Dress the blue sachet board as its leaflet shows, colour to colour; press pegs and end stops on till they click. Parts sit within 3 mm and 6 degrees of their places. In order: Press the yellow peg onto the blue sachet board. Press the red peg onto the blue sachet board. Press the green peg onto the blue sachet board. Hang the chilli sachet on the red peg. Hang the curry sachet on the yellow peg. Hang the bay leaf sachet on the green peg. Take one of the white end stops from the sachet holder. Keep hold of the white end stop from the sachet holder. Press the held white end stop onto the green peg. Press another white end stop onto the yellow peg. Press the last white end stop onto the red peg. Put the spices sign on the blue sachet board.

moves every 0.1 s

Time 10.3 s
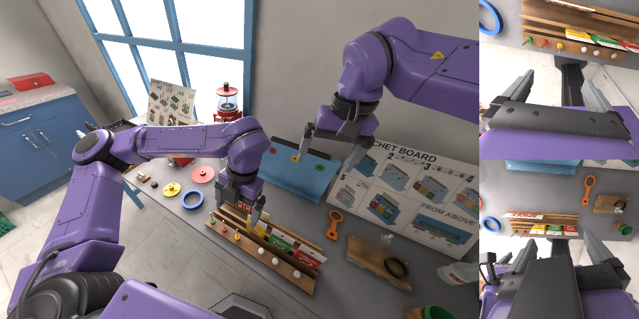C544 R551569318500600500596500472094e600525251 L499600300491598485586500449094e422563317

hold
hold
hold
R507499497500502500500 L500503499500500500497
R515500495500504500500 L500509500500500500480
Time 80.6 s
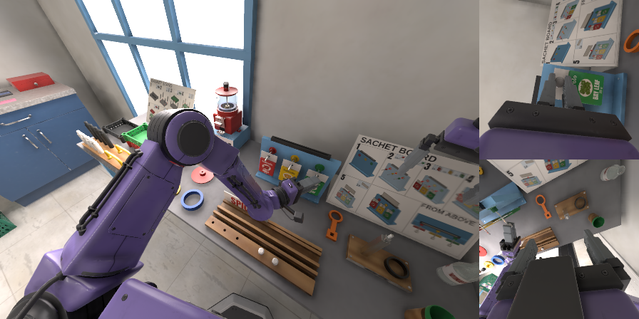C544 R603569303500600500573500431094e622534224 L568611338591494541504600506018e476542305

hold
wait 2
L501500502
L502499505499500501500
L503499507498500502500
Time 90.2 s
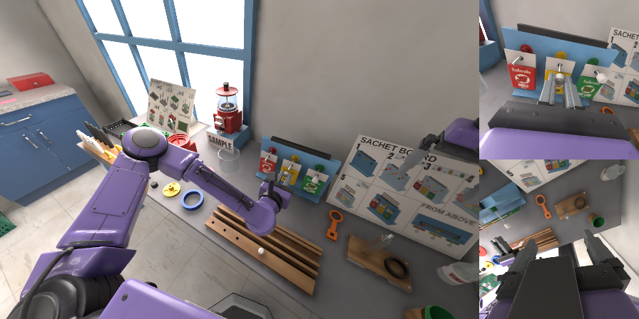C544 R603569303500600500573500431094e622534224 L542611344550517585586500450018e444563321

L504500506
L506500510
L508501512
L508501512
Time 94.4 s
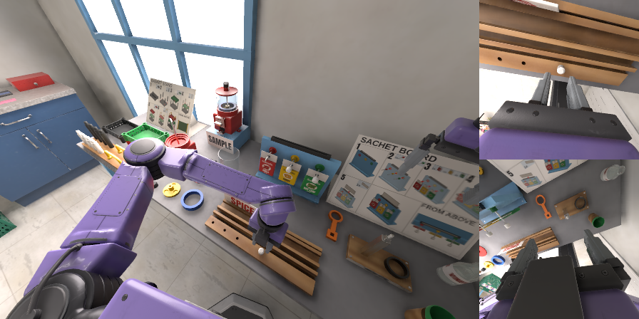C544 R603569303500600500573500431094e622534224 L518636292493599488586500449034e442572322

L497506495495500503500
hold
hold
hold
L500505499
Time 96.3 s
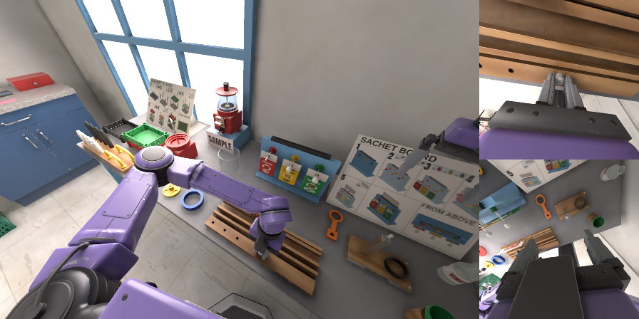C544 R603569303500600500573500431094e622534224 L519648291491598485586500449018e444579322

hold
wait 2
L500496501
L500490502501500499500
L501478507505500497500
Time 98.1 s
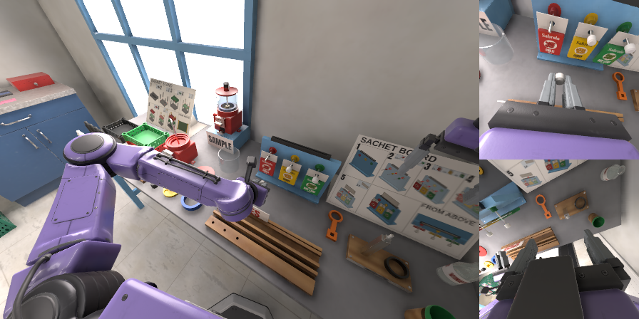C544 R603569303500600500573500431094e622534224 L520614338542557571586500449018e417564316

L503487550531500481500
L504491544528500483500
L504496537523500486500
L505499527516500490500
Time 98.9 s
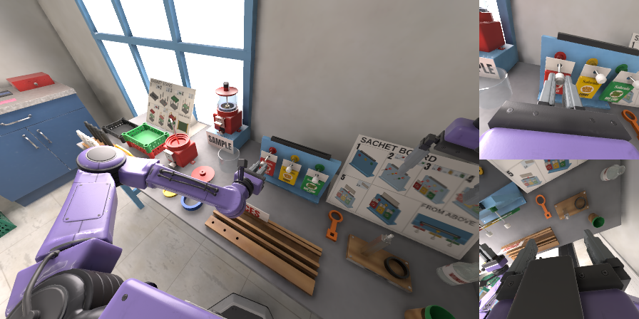C544 R603569303500600500573500431094e622534224 L522610356550517585586500449018e415574316

hold
L501501503
L503501506
L506502510
L507502511
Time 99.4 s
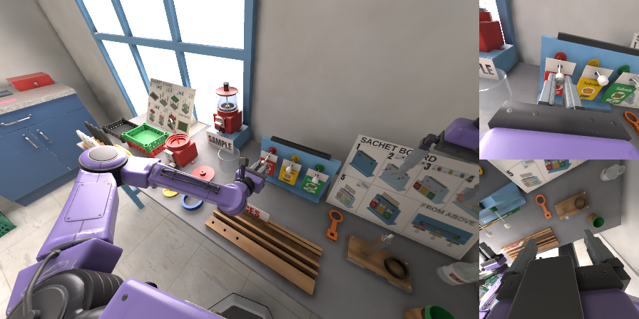C544 R603569303500600500573500431094e622534224 L523611359550517585586500449018e416574316

L507501512
L507500511
L506500511
L506500510
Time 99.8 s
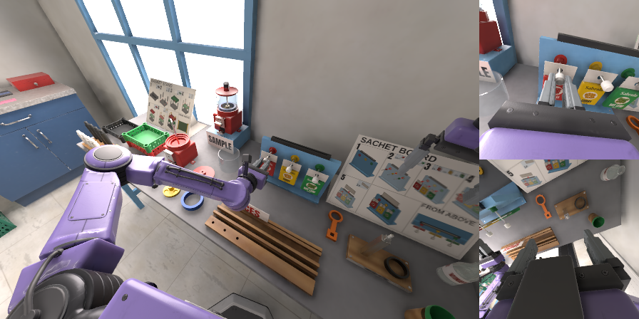C544 R603569303500600500573500431094e622534224 L525611362550517585586500449018e419574317

L505500509
L506500510
L506500511
L505501509
L502501506
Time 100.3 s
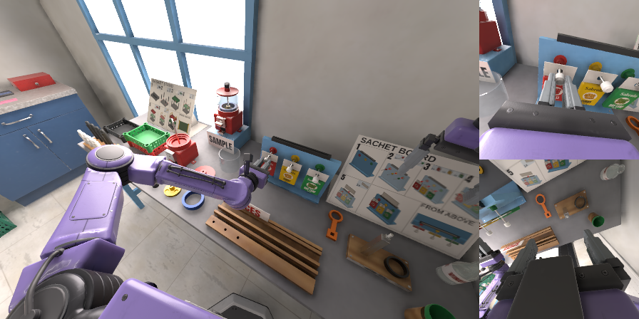C544 R603569303500600500573500431094e622534225 L527611364550517585586500449018e420575319

L500501503
L499501500
L498500498
L498500498
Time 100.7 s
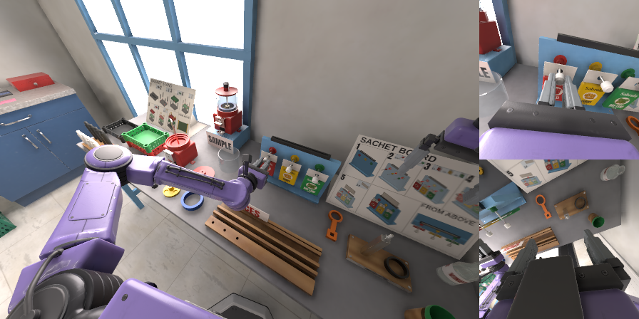C544 R603569303500600500573500431094e622534224 L525611362550517585586500449018e419574317

hold
hold
L499500500499500500516
hold
R499500500 L497499497
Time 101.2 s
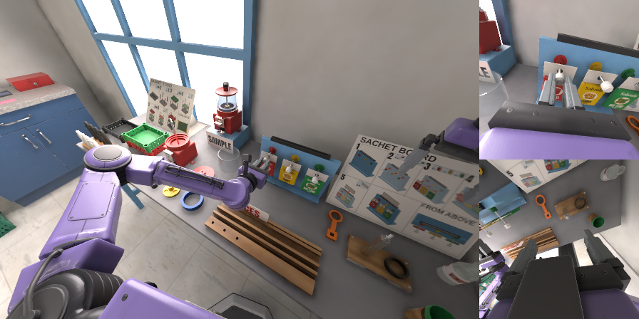C544 R603569303500600500573500431094e622534224 L525611362550517585586500449018e418574317

L494497491500500501500
L488493479499504504500
L481489466498510509500
L476486458497518515500
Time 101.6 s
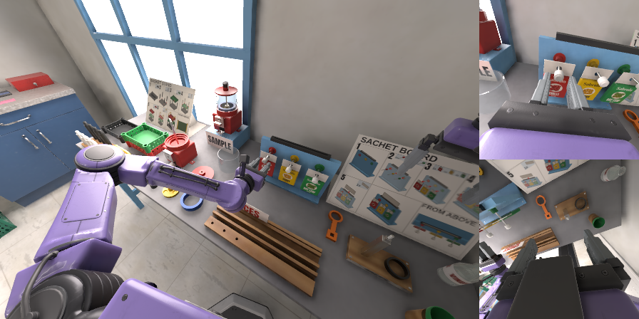C544 R603569303500600499573500431094e621534223 L522609357553521582584502446034e413572314

R499498497 L479489459496524521500
L485498467494529524500
L490505474493530525500
L494511481493531524500e483475480
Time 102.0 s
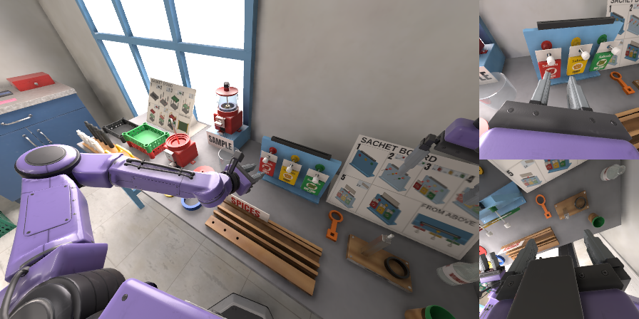C544 R603569303500600499573500431094e622534224 L517608345566541562561517423034e399564305

L495513484494530523497e497466487
L495515487494529522500e507463492
L495514490494528522500e513466497
L494515491494528523500e516477503
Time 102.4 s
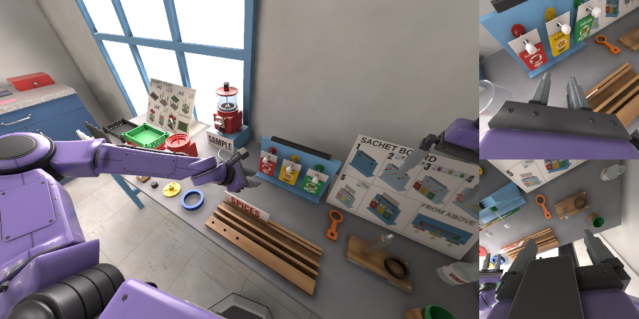C544 R603569303500600500573500431094e622534224 L515613341569563535527523406034e400553301

L494515490494529524500e518487509
L492516488494530524500
L491517487493531524500
L489520485493531524500
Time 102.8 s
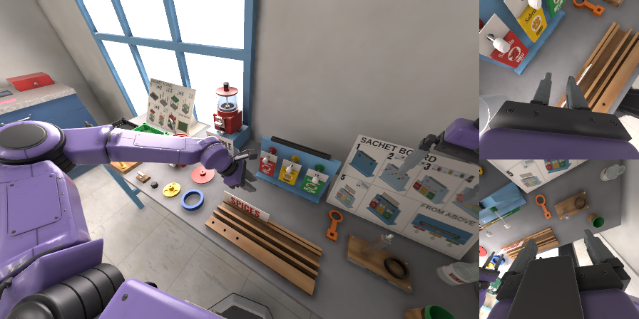C544 R603569303500600500573500431094e622534224 L512619337556583508488518402031e406550305

L488526484493531524500
L487528484495527522500
L489525487496521517500
L492517491498513511500
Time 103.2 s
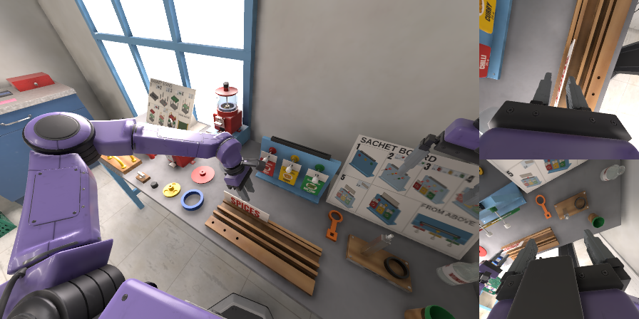C544 R603569303500600500573500431094e622534224 L508628332532594487454503411031e417549310

L495509496
hold
hold
hold
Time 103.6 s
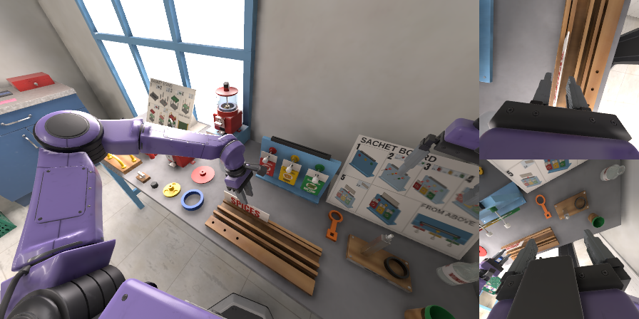C544 R603569303500600500573500431094e622534224 L507630331527595484449500414031e419549311

L500501499
L500505498
L500510496
L500520496
L501528497
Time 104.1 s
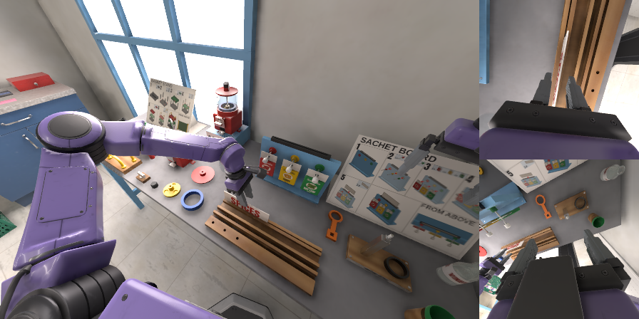C544 R603569303500600500573500431094e622534224 L507633330527595484449500414031e419550312

L501527499
L500521500
L500511500
hold
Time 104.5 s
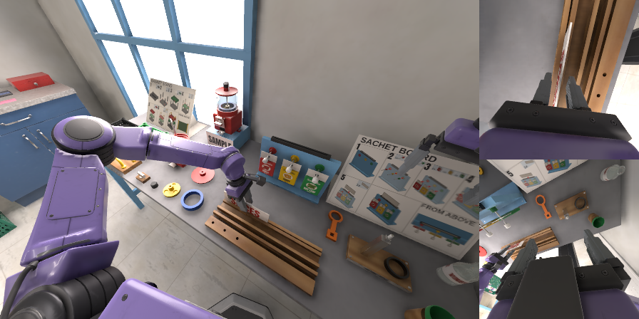C544 R603569303500600499573500431094e622534224 L508641329527595484449500414031e421553314

hold
hold
L500500500500500500469
hold
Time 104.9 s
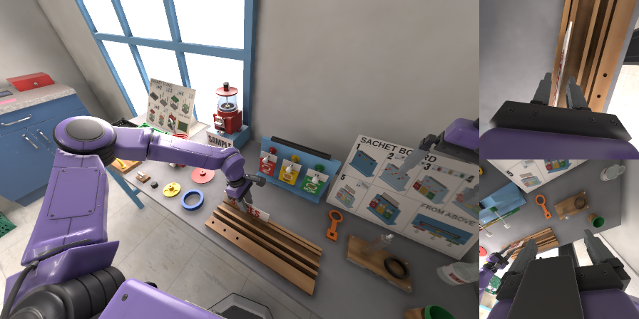C544 R603569303500600500573500431094e622534224 L508641329527595484450500414019e421553314

hold
hold
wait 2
L500494500
L500487500
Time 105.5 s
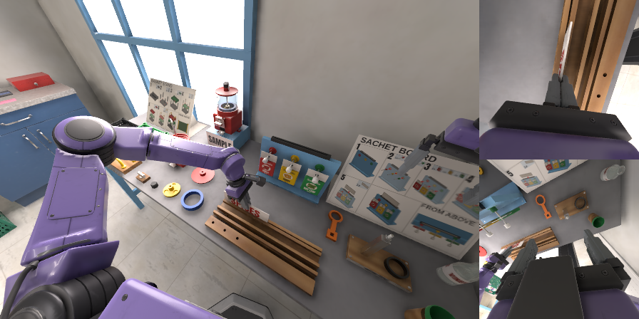C544 R603569303500600499573500431094e622534224 L508640329527595484450500414006e421553314

L501472500
L502459501
L505444502
L509433503e502473487
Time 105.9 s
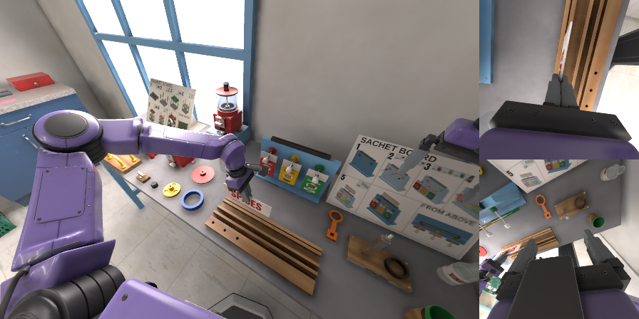C544 R603569303500600499573500431094e622534224 L509626330527595485450500414006e419548311

L515427505
L522427506
L532430509
L540435511
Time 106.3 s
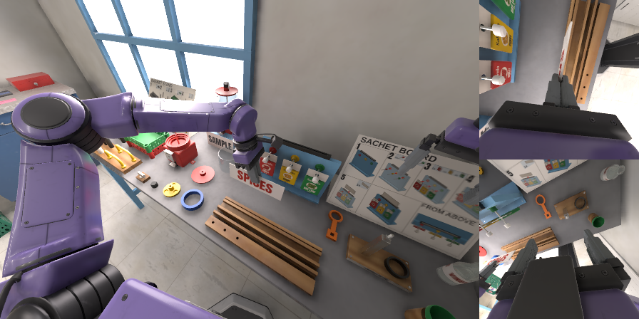C544 R603569303500600500573500431094e622534224 L516601333526595484450500414006e424539308

L548440514
L554446515
L556455518
L557464520
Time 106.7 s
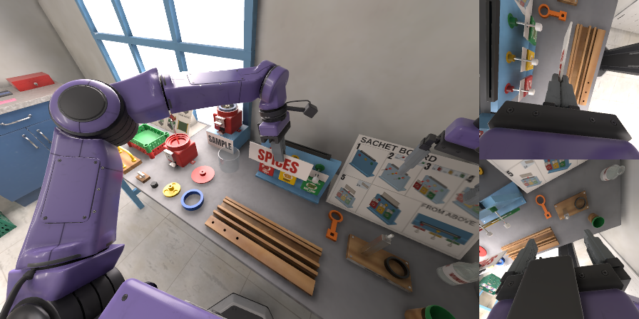C544 R603569303500600500573500431094e622534224 L534583338526595484449499414006e442534308

L554477523
L550488524
L540496520
L528500515
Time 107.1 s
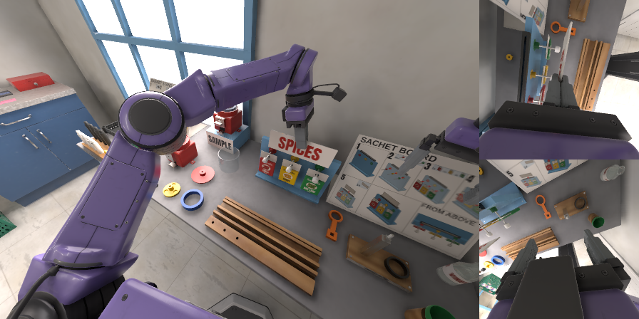C544 R603569303500600500573500431094e621534224 L550578346526595483449499414006e465538307

L515501508
hold
hold
hold
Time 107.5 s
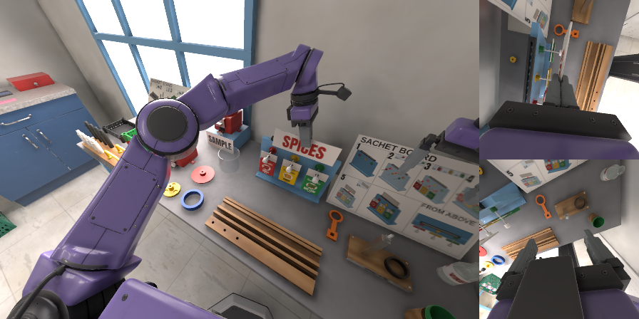C544 R603569303500600500573500431094e622534224 L552578347527595484449500414006e471540307

hold
B501500500
B510500500
B525500500
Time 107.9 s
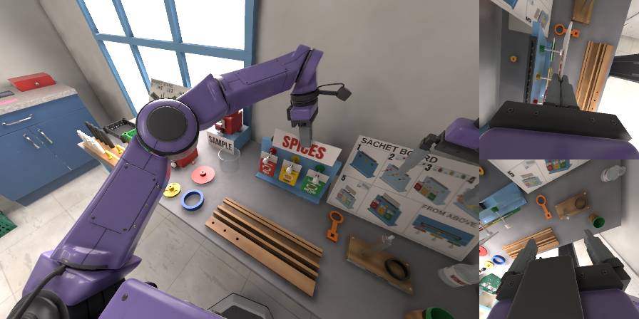C544 R603569303500600500573500431094e622534224 L552578348527595485450500414006e471540307

B540500499
B546500496
B543499496
B530499496
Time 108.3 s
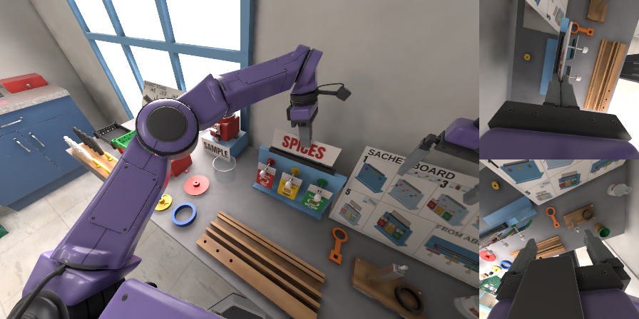C544 R603570302500600499573499431094e621534220 L552579347526595483450499414006e470540303

hold
hold
hold
hold
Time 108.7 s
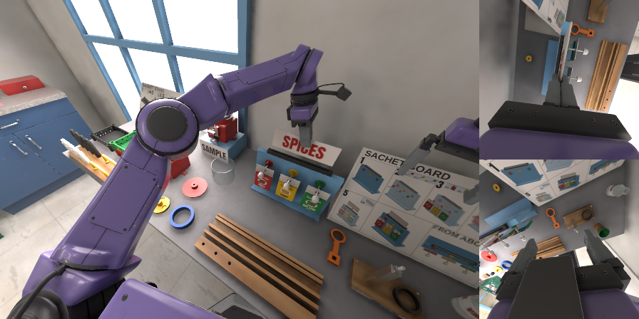C544 R603568303500600500573500431094e622534225 L552578348527595485449500414006e472540309

hold
hold
hold
hold
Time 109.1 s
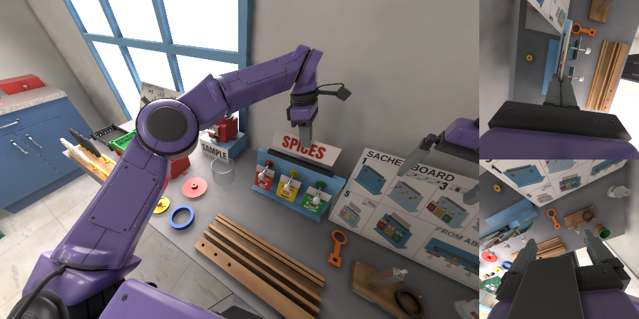C544 R603569303500600499573500431094e621534223 L552579347527595484450499414006e471540306

L497499498501500502500 B500500500
L495502501501500504500
L493505503502500506500
L492505502502500507500
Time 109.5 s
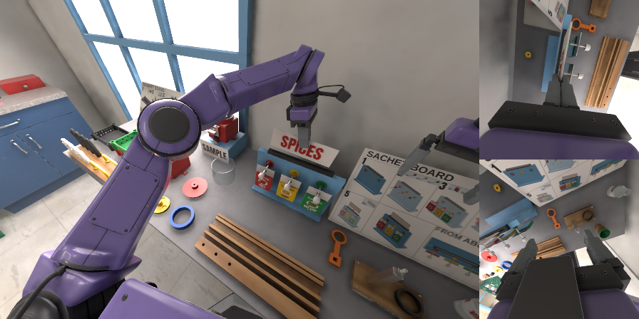C544 R603569303500600499573500431094e622534223 L551579347522596485450498414006e472540306

L492504500503500507500
L493503499503500507500
L497504499
L501505499
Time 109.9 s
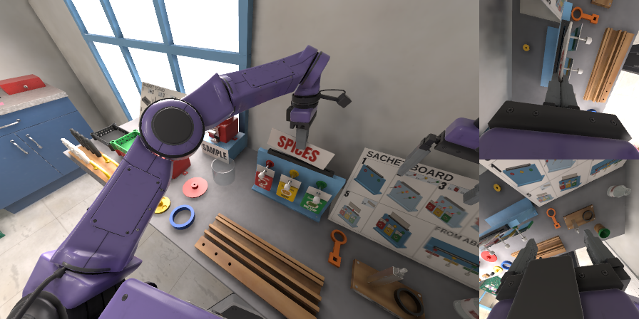C544 R603569303500600500573500431094e622534224 L549581347515598488450497414006e473539305

L504504500
L505503500
L506501500
L507501500
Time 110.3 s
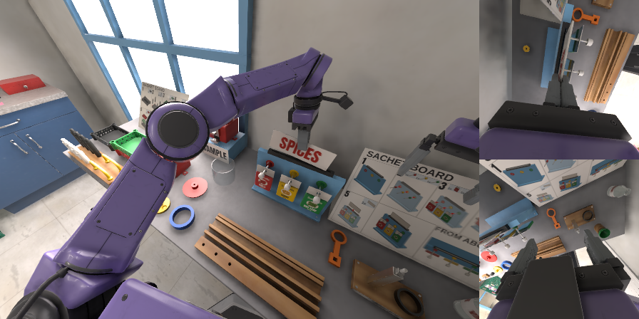C544 R603569303500600500573500431094e622534224 L551582347515598488450497414006e475540305

L507501500
L506502499
L504504497500500499500
L502505495501500498500
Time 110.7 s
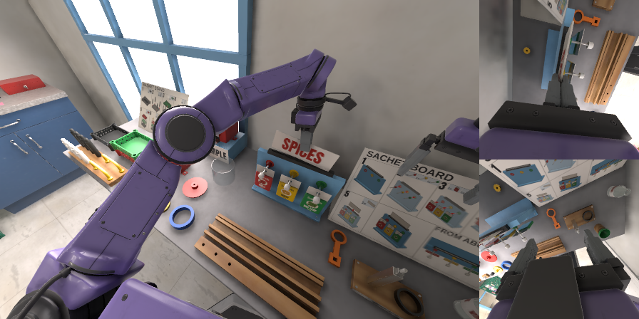C544 R603569303500600500573500431094e622534224 L553583347515598488450497414006e478542304

L501506494501500496500
L501505494500500495500
L501505496498500494500
L500505498497500494500
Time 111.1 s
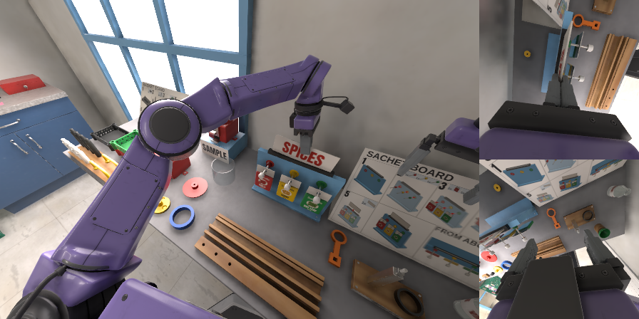C544 R603569303500600500573500431094e622534224 L553584346521597488450500414006e472540306

L500506499497500494500
L500507500497500495500
L499506500498500496500
L499506500
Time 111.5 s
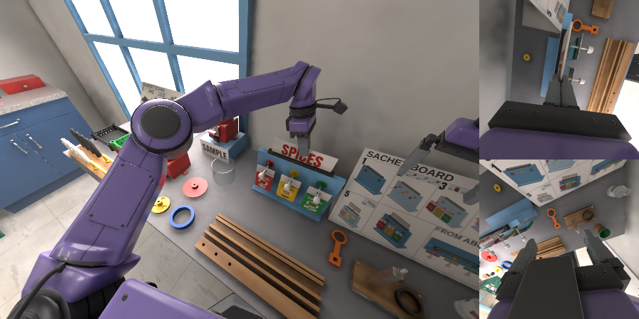C544 R603569303500600500573500431094e622534224 L553586346527595485450501414006e468541309

L499504500499500499500
hold
hold
hold
L500501500500500500524
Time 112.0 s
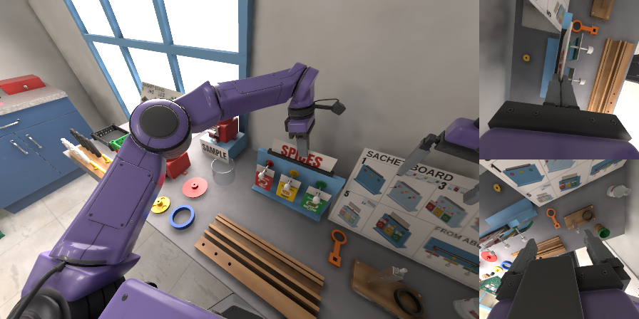C544 R603569303500600500573500431094e622534224 L552587346527595485450501414006e467541309

L500499500
L499494501
L498487501
L497476501
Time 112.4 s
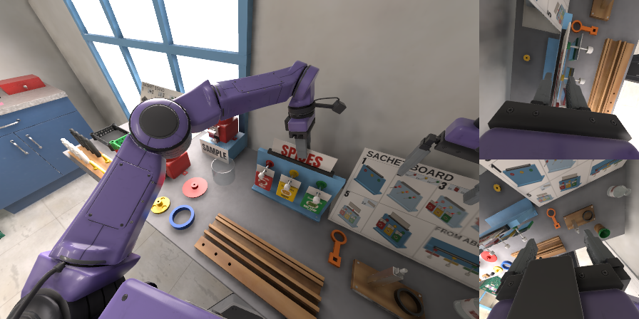C544 R603569303500600499573500431094e622534224 L552585346527595485450501414030e467541309

L495468498
L489466489
L482470478
L474478462
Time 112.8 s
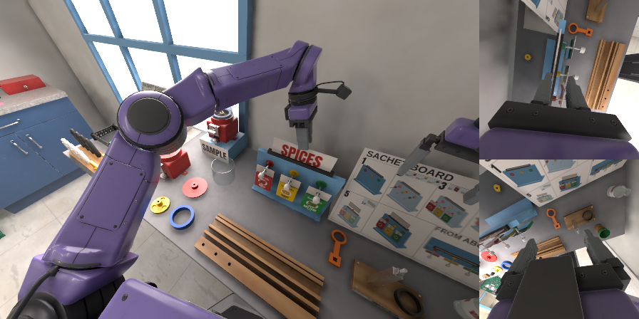C544 R603569303500600499573500431094e621534224 L549575343527595485450501414030e464536307

L468485451e447473492
L465490446
L467492448
L474494458
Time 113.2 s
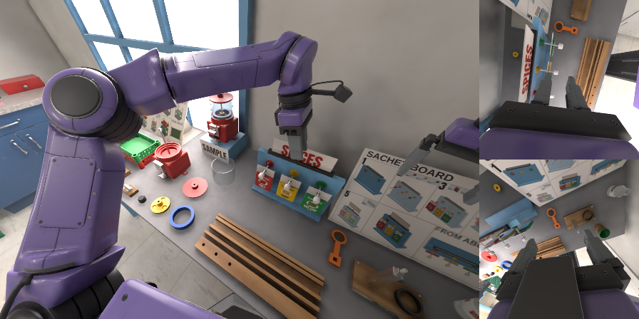C544 R603569303500600499573500431094e622534224 L539571326528595486450501413030e446528304

L483497471
L491499485
hold
L499500499
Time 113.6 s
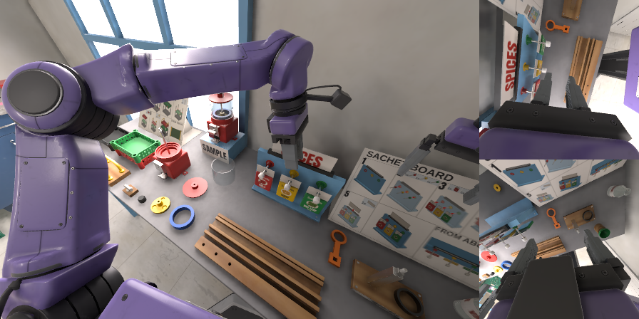C544 R603569303500600500573500431094e622534224 L535570319527595485450501413030e440527302

hold
hold
hold
hold
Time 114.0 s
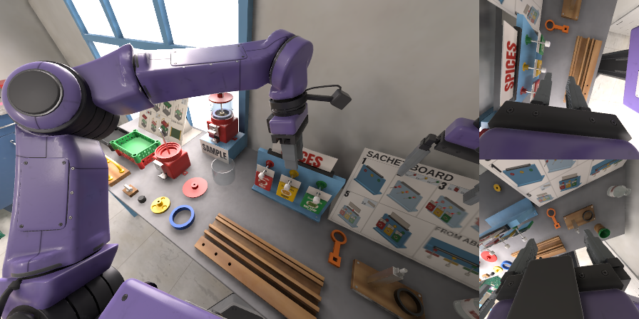C544 R603569303500600500573500431094e622534224 L534570319527595485450501414030e440527302

hold
hold
hold
hold
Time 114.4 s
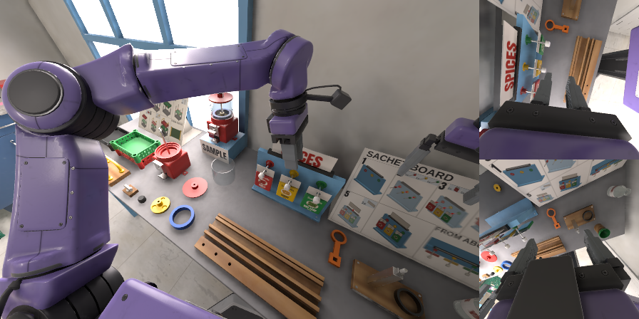C544 R603569303500600500573500431094e622534224 L534570319527595485450501414030e440527302

done
